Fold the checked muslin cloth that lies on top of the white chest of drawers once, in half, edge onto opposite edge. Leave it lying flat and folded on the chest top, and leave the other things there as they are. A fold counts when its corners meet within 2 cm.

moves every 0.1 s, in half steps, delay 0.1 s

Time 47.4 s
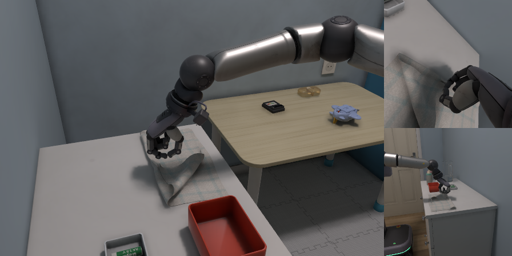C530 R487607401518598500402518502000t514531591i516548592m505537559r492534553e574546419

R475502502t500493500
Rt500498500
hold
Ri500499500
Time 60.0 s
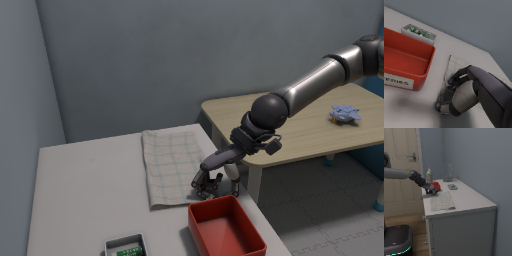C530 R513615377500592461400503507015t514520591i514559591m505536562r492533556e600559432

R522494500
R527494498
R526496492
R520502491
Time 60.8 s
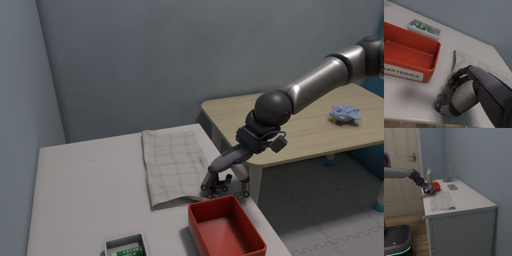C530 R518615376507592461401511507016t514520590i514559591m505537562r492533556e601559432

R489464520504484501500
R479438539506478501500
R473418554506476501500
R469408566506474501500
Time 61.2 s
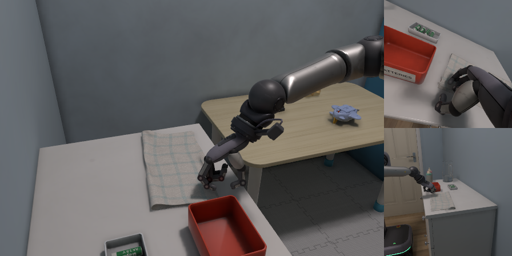C530 R516610380510593463401510499016t514520590i514559591m505537562r492533556e601559432

R466406571506474501500
R463406575506474501500
R463408579506474501500
R460412581506474501500
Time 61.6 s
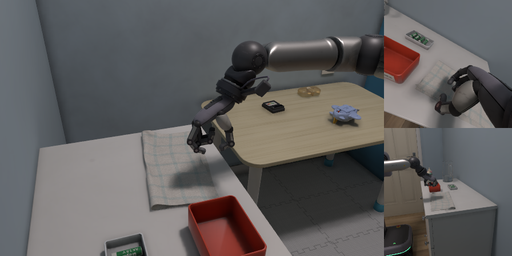C530 R511595392514594468402510485016t514520590i514559591m505537562r492533556e600558432

R462416581506474501500
R466424573506474501500
R471438562506476501500
R481458539504482501500
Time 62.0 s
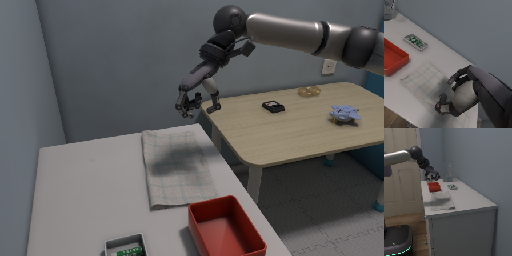C530 R505582405518595473405510472016t514520590i514559591m505537562r492533556e592553430

R490478521
R497492506502496500500
hold
hold
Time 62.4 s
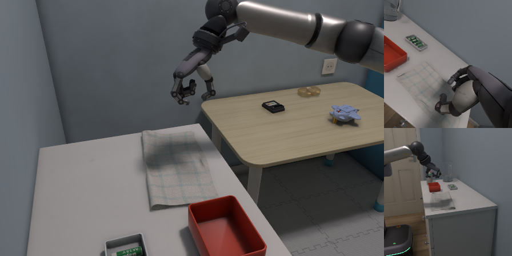C530 R503578409520595475407511466016t514520590i514559591m505537562r492533556e588550428

hold
hold
hold
hold
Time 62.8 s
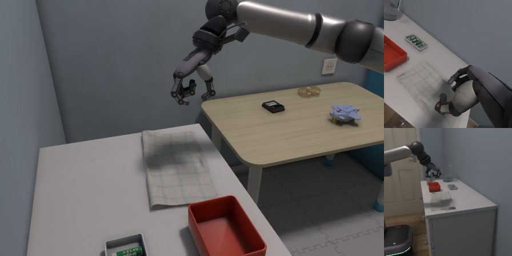C530 R503578409520595476407510466016t514520590i514559591m505537562r492533556e588550428

hold
hold
hold
hold
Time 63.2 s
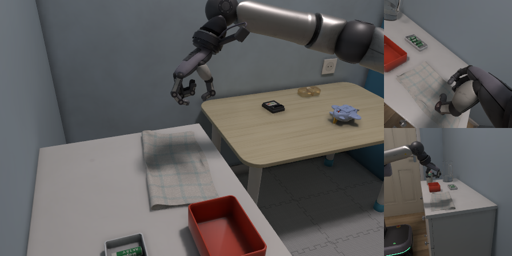C530 R503578409520595476407510466016t514520590i514559591m505537562r492533556e588550428

done
